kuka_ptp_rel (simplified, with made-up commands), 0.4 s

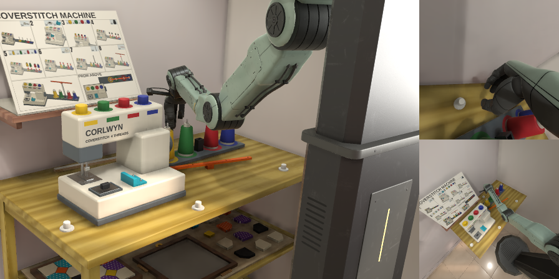R joints 13 43 57 -16 -60 23, 847 -212 89, 10 -6 -99, 83 -54 11, 28, tips 20 34 148, 30 81 149, 8 81 149, -13 48 79. Torso joints 594. Base. Camera -598 759 615, 74 -60 -31, -61 -79 6

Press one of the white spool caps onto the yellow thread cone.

PTP_REL {A1 -3.35, A2 -0.11, A3 -4.02, A4 -2.99, A5 2.53, A6 4.47}
GRIP(30.8)
SET_thumb({thumb_x -0.3, thumb_y -9.6, thumb_z 2.5})
SET_index({index_x 0.3, index_y 2.8, index_z 1.0})
SET_middle({middle_x 0.0, middle_y 4.2, middle_z 2.2})
SET_ring({ring_x 0.0, ring_y 0.4, ring_z 2.6})
